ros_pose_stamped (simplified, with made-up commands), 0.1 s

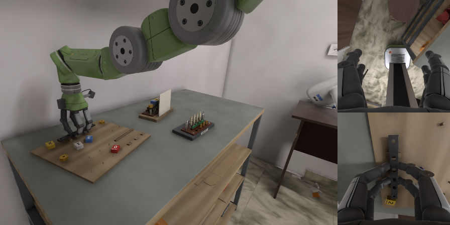R 601 -431 27, 0 0 -100, -96 28 0, 11, tips 18 -13 146, 18 15 146, -18 14 146, -18 -13 146. L 452 78 190, 0 0 -100, 0 -100 0, 126, tips 18 74 147, 18 -74 147, -18 -74 147, -18 74 147. Base. Camera 190 102 357, 13 -92 -37, -99 -16 6
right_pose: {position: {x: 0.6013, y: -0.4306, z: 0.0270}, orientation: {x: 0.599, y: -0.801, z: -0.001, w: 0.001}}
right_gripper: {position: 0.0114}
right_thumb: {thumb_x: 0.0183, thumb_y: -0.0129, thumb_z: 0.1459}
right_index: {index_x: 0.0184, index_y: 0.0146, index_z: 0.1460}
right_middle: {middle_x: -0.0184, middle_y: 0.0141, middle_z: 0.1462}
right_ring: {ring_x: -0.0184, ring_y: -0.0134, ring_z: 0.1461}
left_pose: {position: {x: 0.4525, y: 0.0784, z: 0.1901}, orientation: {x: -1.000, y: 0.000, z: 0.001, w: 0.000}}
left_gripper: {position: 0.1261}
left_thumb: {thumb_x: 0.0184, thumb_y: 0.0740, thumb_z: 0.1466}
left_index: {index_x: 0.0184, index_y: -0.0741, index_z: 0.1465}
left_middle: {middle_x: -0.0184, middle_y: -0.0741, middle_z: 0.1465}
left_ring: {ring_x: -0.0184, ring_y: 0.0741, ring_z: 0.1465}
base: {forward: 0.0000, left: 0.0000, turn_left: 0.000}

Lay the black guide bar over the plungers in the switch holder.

right_pose: {position: {x: 0.5847, y: -0.4397, z: 0.0555}, orientation: {x: 0.595, y: -0.804, z: -0.002, w: 0.001}}
right_gripper: {position: 0.0000}
right_thumb: {thumb_x: 0.0183, thumb_y: 0.0001, thumb_z: 0.1409}
right_index: {index_x: 0.0184, index_y: -0.0054, index_z: 0.1368}
right_middle: {middle_x: -0.0184, middle_y: -0.0058, middle_z: 0.1371}
right_ring: {ring_x: -0.0184, ring_y: 0.0066, ring_z: 0.1369}
left_pose: {position: {x: 0.4521, y: 0.0784, z: 0.1903}, orientation: {x: -1.000, y: 0.000, z: 0.000, w: 0.000}}
base: {forward: 0.0001, left: 0.0000, turn_left: 0.000}
